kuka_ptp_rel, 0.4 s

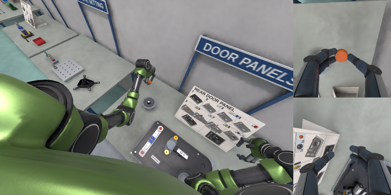R joints 50 -3 134 35 -105 136, 348 -440 170, 0 0 -100, -98 -18 1, 38, tips 0 -28 146, 12 27 147, -12 27 146. L joints 3 24 90 18 -78 154, 665 222 128, -1 0 -100, 91 -42 -1, 25, tips 0 21 145, 12 -21 147, -12 -21 146. Torso joints 687. Base. Camera 103 26 828, 49 19 -85, 37 -93 0

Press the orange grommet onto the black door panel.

R: PTP_REL {A1 0.12, A2 -0.07, A3 0.11, A4 0.08, A5 -0.05, A6 -0.06}
L: PTP_REL {A1 0.01, A2 -0.11, A3 0.22, A4 0.00, A5 -0.08, A6 0.02}
L: GRIP(10.3)
SET_base({forward -72.4, left -20.7, turn_left 0.18})
